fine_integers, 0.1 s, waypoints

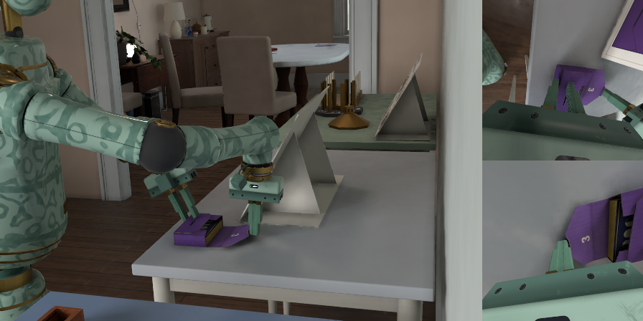R 570 -134 25, -7 4 -100, -91 41 8, 0. L 436 -31 38, 38 -18 -91, 83 -38 42, 17. Base. Camera 340 -1429 530, 15 95 -26, 98 -17 -5
57044,-13439,2522,16771,-26089,-1042,0,43554,-3125,3838,23197,14881,3131,1657,0,0,0

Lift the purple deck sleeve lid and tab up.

56293,-13021,3547,16561,-25699,-1840,0,43646,-3167,3652,23078,14929,3134,1594,-8,-5,2
